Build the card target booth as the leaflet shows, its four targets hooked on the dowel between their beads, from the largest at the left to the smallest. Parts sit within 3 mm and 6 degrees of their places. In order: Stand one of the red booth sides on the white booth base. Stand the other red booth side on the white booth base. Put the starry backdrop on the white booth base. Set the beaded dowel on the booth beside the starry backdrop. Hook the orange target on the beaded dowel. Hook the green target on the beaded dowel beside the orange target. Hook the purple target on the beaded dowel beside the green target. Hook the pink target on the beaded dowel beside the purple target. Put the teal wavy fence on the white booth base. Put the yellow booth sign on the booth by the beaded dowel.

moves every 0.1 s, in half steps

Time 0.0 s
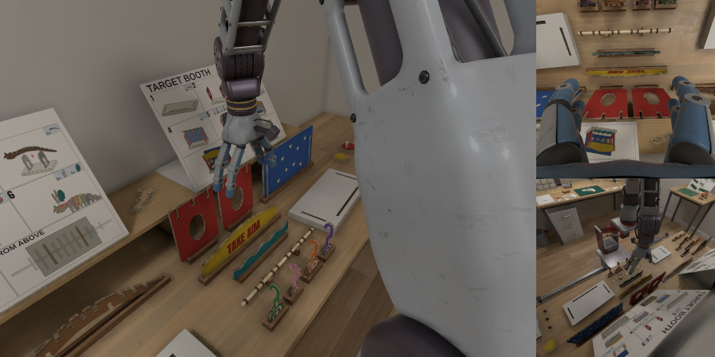C533 R489592395500600500439500421126t518426647i518574647m482574647r482426647e514467328

hold
R500498500t500504500i500496500m500496500r500504500
Rt500507500i500493500m500493500r500507500
R500496500t500510500i500490500m500490500r500510500
Rt500510500i500490500m500490500r500510500
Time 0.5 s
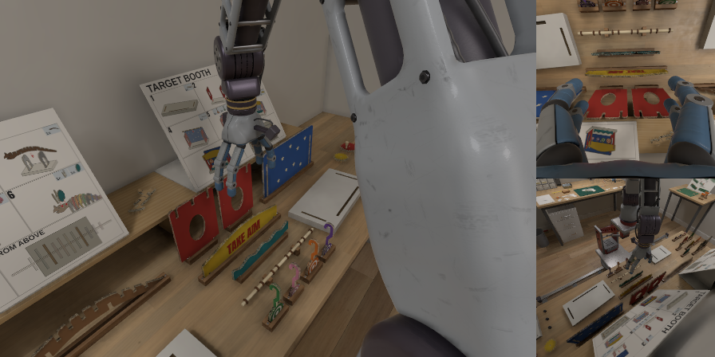C533 R489591395500600500439500421117t518433647i518566647m482566647r482434647e514467327

Rt500509500i500490500m500490500r500510500
Rt500506500i500490500m500490500r500510500
Rt500505500i500489500m500489500r500511500
Rt500505500i500489500m500489500r500511500
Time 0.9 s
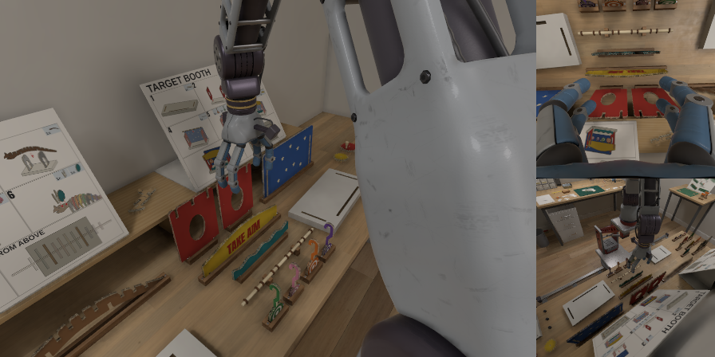C533 R489591395500600500439500421094t518443647i518554647m482554647r482446647e514467327

Rt500507500i500489500m500489500r500511500
Rt500508500i500489500m500489500r500511500
Rt500508500i500489500m500489500r500511500
Rt500508500i500489500m500489500r500511500 B500497503
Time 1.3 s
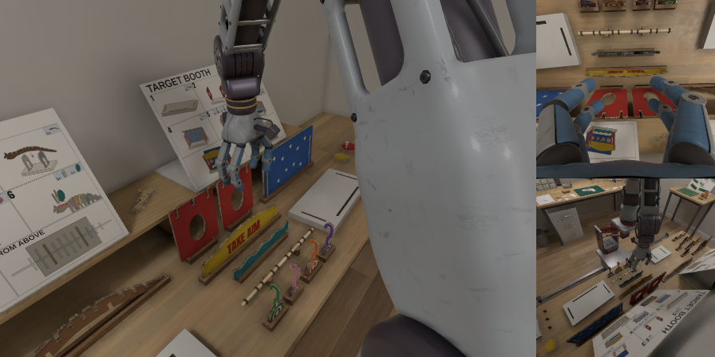C533 R489591395500600500439500421072t518452647i518541647m482541647r482459647e514467327

Rt500508500i500488500m500488500r500512500 B500491508
Rt500508500i500488500m500488500r500512500 B500484514
Rt500509500i500488500m500488500r500512500 B500477520
Rt500510500i500488500m500488500r500512500 B500470527
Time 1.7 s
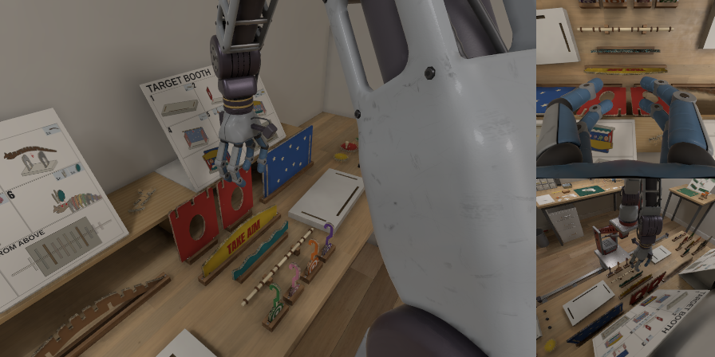C533 R487591396500600501442501419048t518462647i518527647m482527647r482473647e514467329

Rt500511500i500494500m500494500r500506500 B499463533
Rt500511499i500495499m500495499r500505499 B497456538
Rt500511499 B496451542
Rt500506500 B495445547
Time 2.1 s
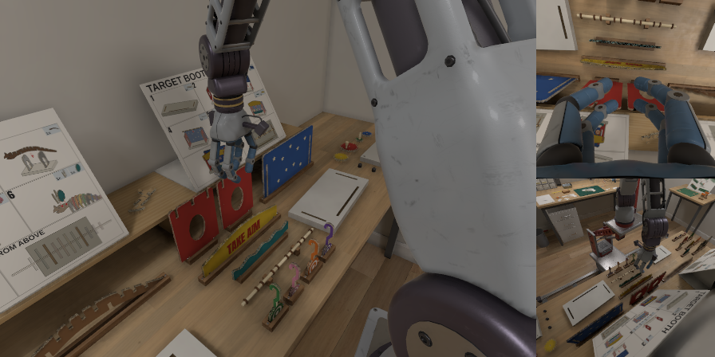C533 R481591398500600501451501413027t518476646i518519646m482519646r482481646e515467335

Rt500505500 B492440551
Rt500501499i500497499m500497499r500503499 B489435555
Rt500508497i500486496m500486496r500514496 B486432557
Rt500500501i500500501m500500501r500500501 B483429560
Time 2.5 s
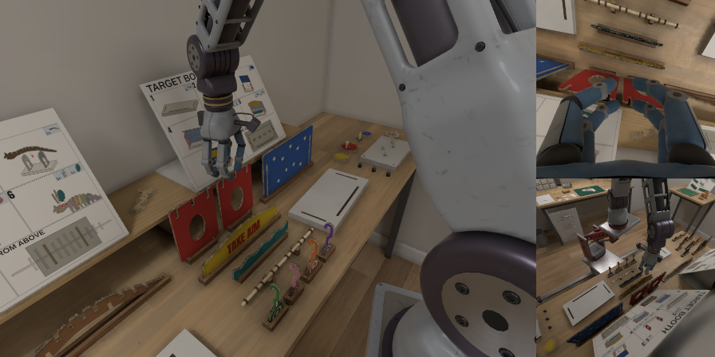C533 R476591400500600501464501407017t518482645i518515645m482515645r482485645e519467342

Rt500506499i500493498m500493498r500507498 B479428562
Rt500498502i500507502m500507502r500493502 B475427563
Ri500505501m500505501r500495501 B472427564
B469428564
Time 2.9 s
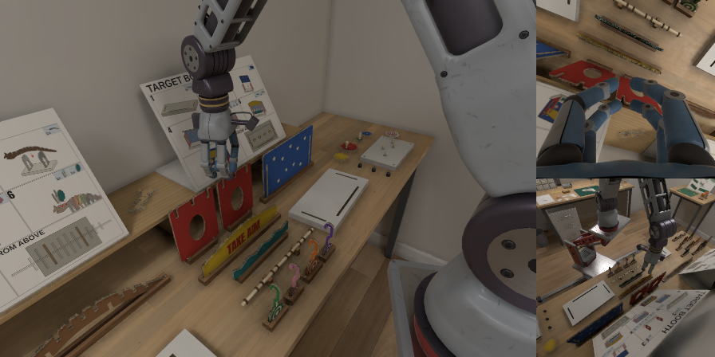C533 R474591399500600501481501402016t518483647i518515646m482515646r482485646e527467349

Rt500499500 B465430564
B463434562
B462437560
B462442558
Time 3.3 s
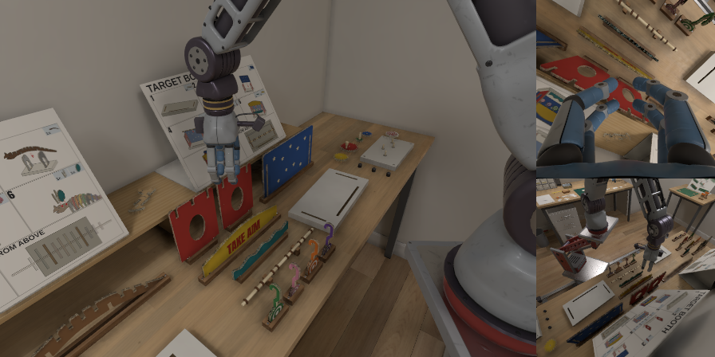C533 R478591394500600501498501400020t518482647i518518646m482518646r482482646e538467355

B461447555
B462453551
B464458547
B466463543
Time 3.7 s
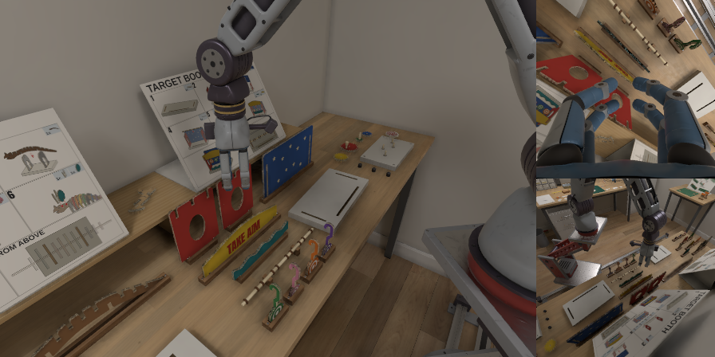C533 R484591388500600501513501401020t518482647i518518646m482518646r482482646e549467358

B469469538
B473475533
B478480527
B483484521
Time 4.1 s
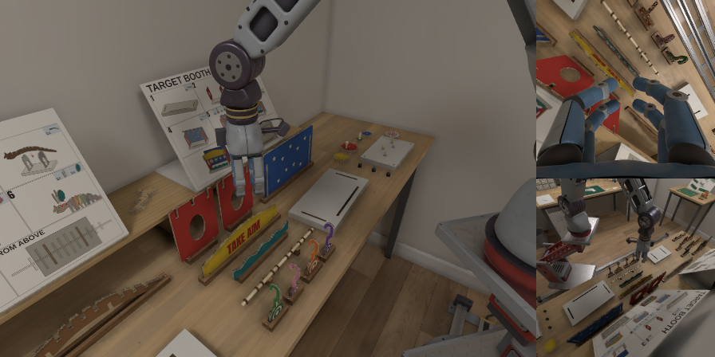C533 R490591383500600501522501403020t518482647i518518646m482518646r482482646e558467359

B487489515
B492494509
hold
hold
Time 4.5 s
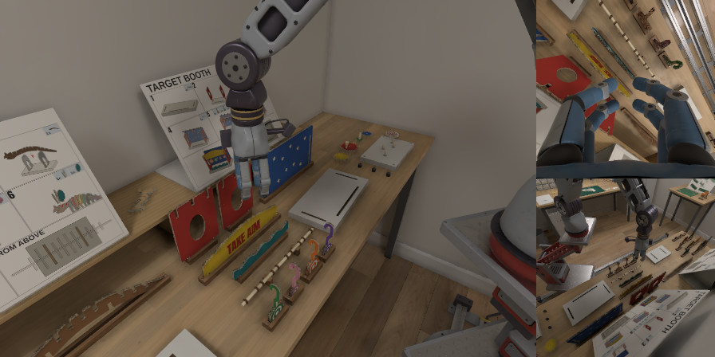C533 R492591382500600500525500403020t518482647i518518646m482518646r482482646e561467359

hold
hold
hold
R499502504500512500500
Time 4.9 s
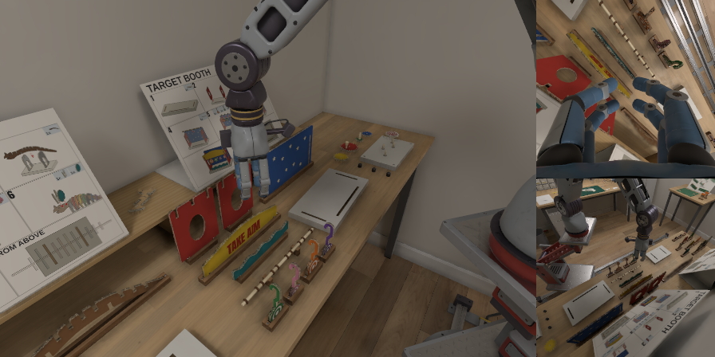C533 R491591381500600500525500403020t518482647i518518646m482518646r482482646e560467359

R498502511500526500500
R495504519500542500500
R494506525500554500500
R493508528500562500500
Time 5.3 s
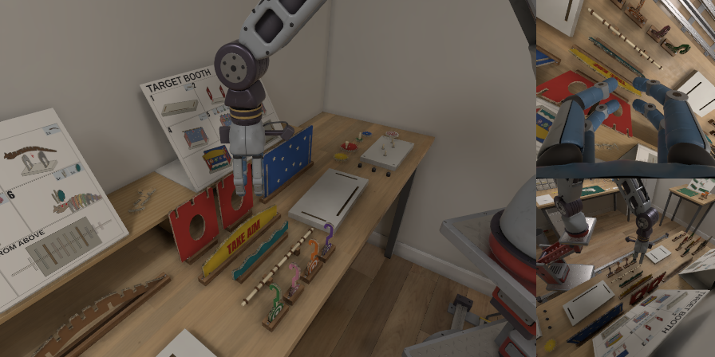C533 R491592386500600500494500400020t518482647i518518646m482518646r482482646e559468361

R493506528500566500500
R492506526500566500500
R493506528500566500500
R494506525500566500500
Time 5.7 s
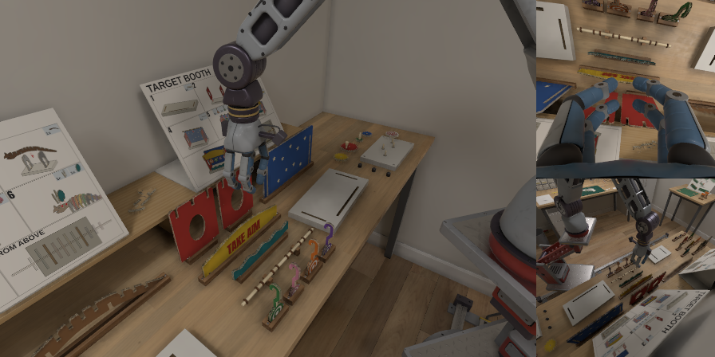C533 R489593391500600500450500413020t518482647i518518646m482518646r482482646e558470364

R496506523500566500500
R496506523500566500500
R494506523500566500500
R494504521500566500500
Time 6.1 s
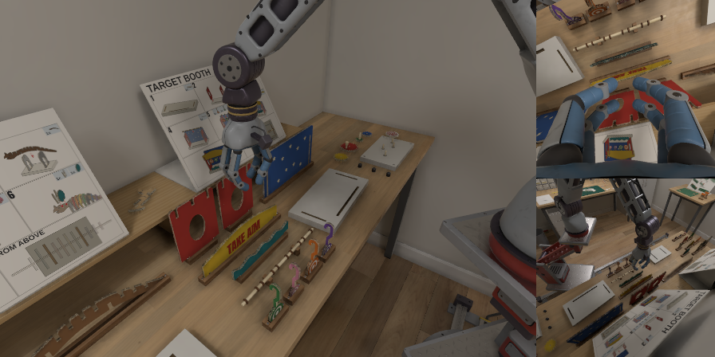C533 R488594396500600500417500445020t518482647i518518646m482518646r482482646e556472367

R495504519500566500500
R496504521500566500500
R494506523500566500500
R493506528500566500500
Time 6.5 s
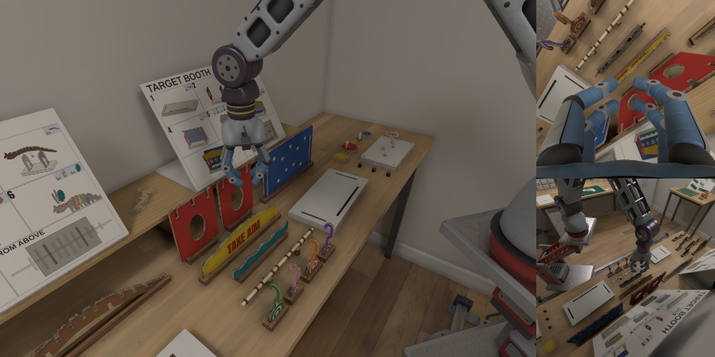C533 R487595400500600500401500487020t518482647i518518646m482518646r482482646e555474369

R492506532500566500500
R490508536500566500500
R491512540500566498500
R490512545500564500500
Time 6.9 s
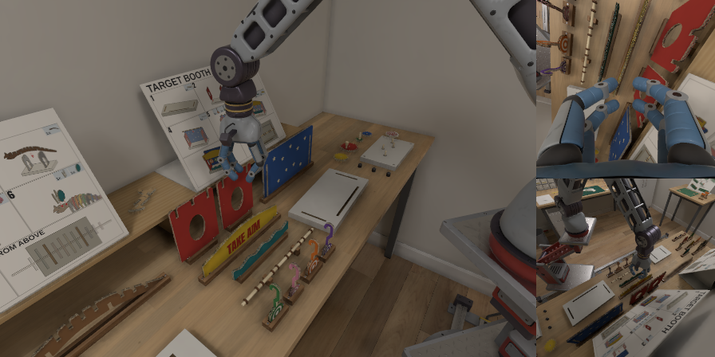C533 R486597408500600499406501533020t518482647i518518646m482518646r482482646e553477373

R490512545502560500500
R491510538502548500500
R493508528500534500500
R497504515
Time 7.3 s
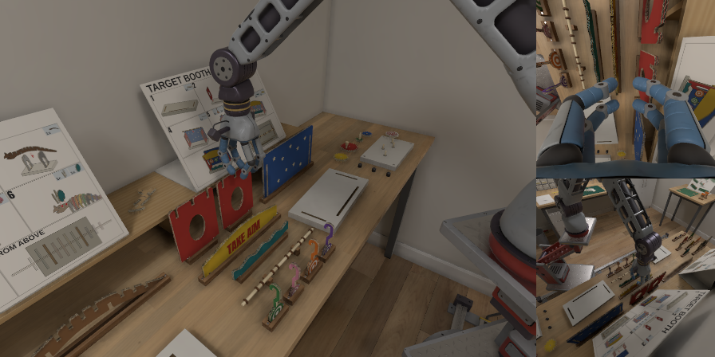C533 R484599414500600500420500560020t518482647i518518646m482518646r482482646e551481378

R499502506500506500500
hold
hold
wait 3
R484504513
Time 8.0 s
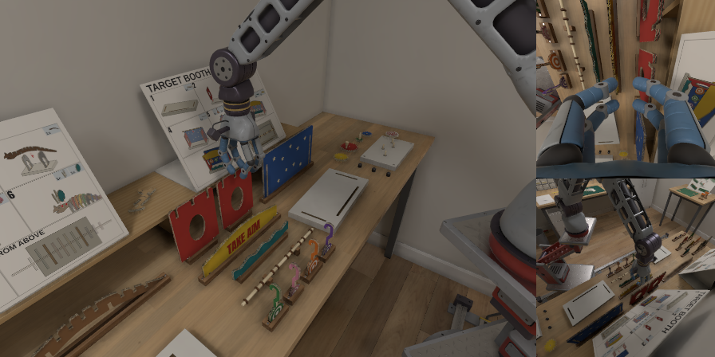C533 R484599415500600500420500561020t518482647i518518646m482518646r482482646e551481378

R467510528
R456520536
R459526534
R472540523
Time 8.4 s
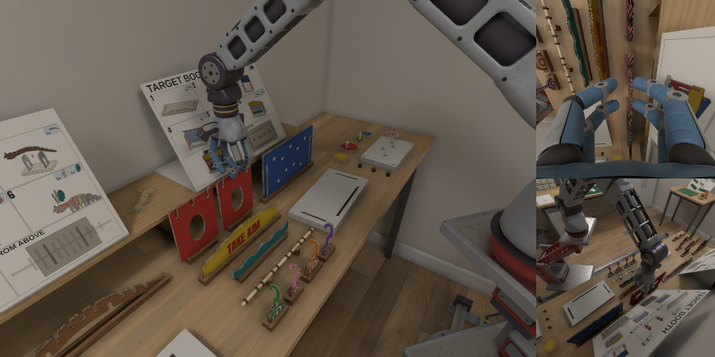C533 R476603422501600500420501561020t518482647i518518646m482518646r482482646e546489382

R486550511t500502500i500499500m500499500r500501500
R496552503t500505500i500496500m500496500r500504500
R500546500
R502528500t500505500i500496500m500496500r500504500
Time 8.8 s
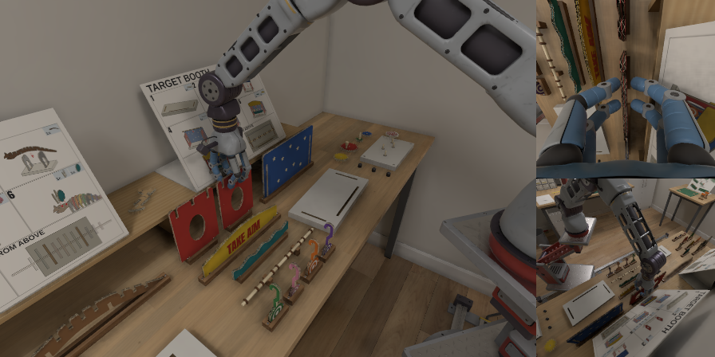C533 R475613422501600500420501561012t518487647i518515646m482515646r482485646e542495384

Rt500505500i500496500m500496500r500504500
Rt500505500i500496500m500496500r500504500
Rt500505500i500496500m500496500r500504500
Rt500505500i500495500m500495500r500505500
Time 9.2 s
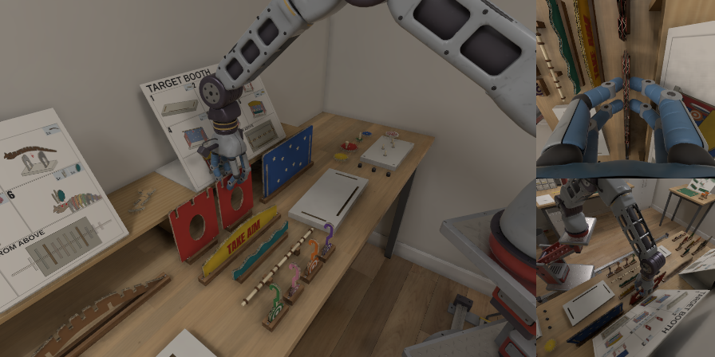C533 R475613422500600500420500561004t518491647i518511647m482511647r482490646e542496385

Rt500500499i500501500m500499500
Rt500499499m500501500r500505500
R500490500t500514493i500481491m500481491r500517491
R500470500t500527486i500464478m500464478r500533478
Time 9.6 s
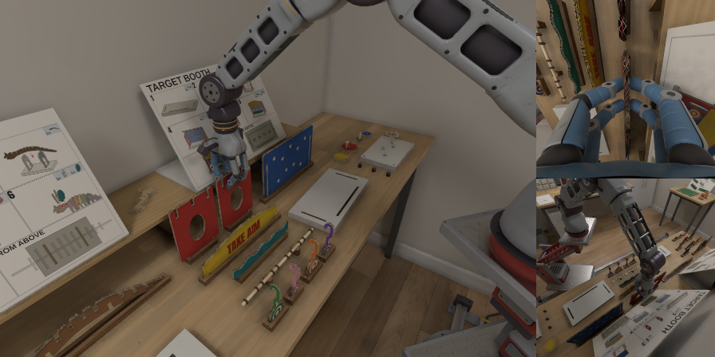C533 R475612422500600500420500561001t518493646i518510646m482510647r482493646e542495384

R504448501500498502500t500534477i500454465m500454463r500543464
R513432506500496500500m500455464r500542465
R531430513500490500500
R549438522500486500500t500531478m500456465r500541466
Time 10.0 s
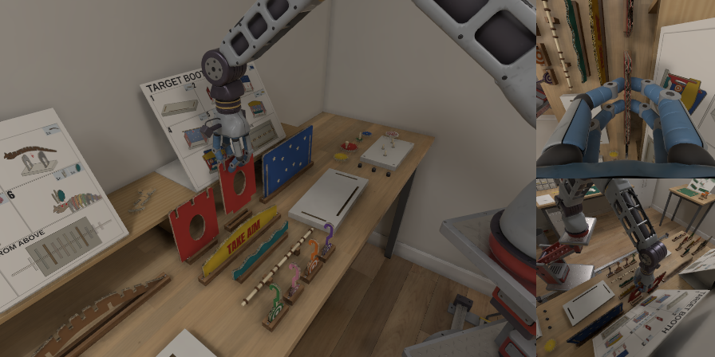C533 R479599424500600500418500557000t518495646i518510646m482509646r482494645e547488383

R569448530500480498500
R582454538497474496500
R593464542496466491500
R600478547494460487500
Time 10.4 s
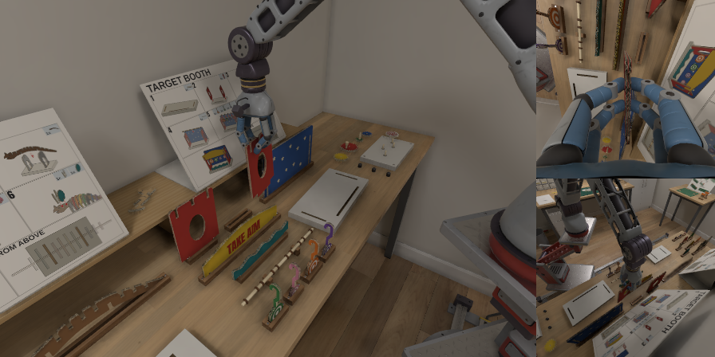C533 R496591431503600499408504540000t519495646i518510646m482509646r482494645e558479385

R598498549495456483500
R599512551494450481500
R596522550496446480500
R597528552499444482500
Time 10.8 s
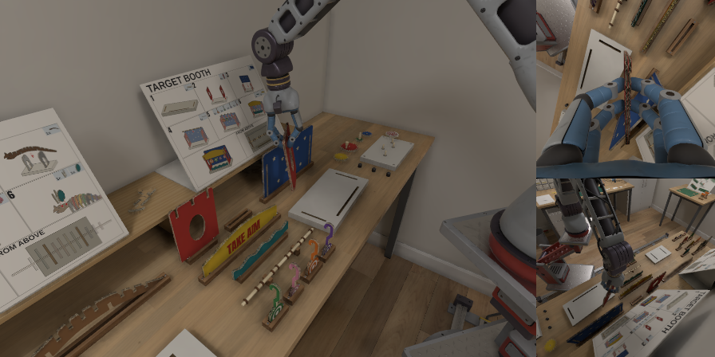C533 R516593441516599499401516505000t519495646i518510646m482509646r482494645e563477390

R597528552501444486500
R597528552502442487500
R597528552504442489500
R595528552504440489500i500455465r500541468
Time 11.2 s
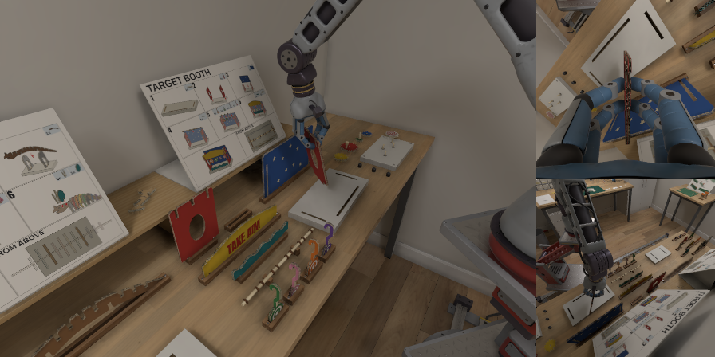C533 R536599452523597508409524467000t519495646i518510646m482509646r482494645e569476394

R597528552506440491500
R597528552506440491500
R594528550507442493500
R592528550507444493500
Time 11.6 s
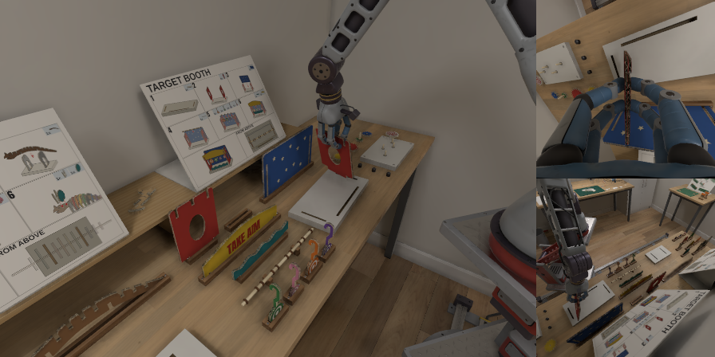C533 R555605463522595521431530434000t519495646i518510646m482509646r482494645e577474398

R581524542507452495500
R561518532505464495500
R534510520504478497500
R516504509
